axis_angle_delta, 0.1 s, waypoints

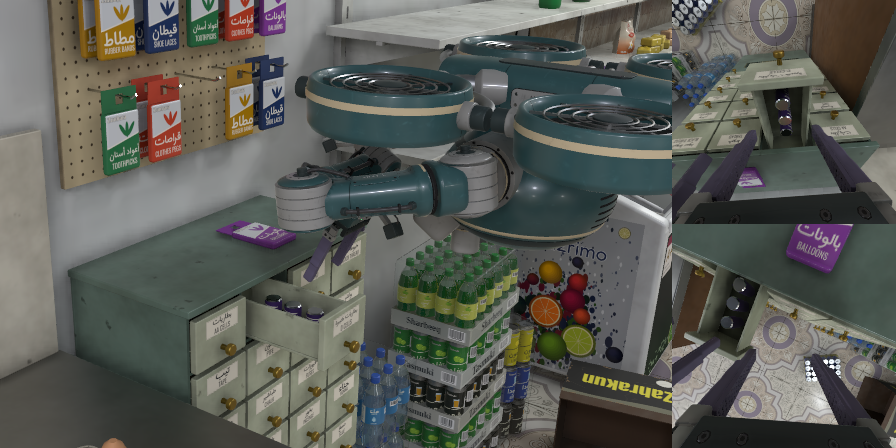R 340 -25 169, 8 15 -99, 32 -94 -12, 80. L 306 135 153, 44 0 -90, 0 100 0, 80. Camera -475 1342 752, 50 -80 -34, -84 -54 4

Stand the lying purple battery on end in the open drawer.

done
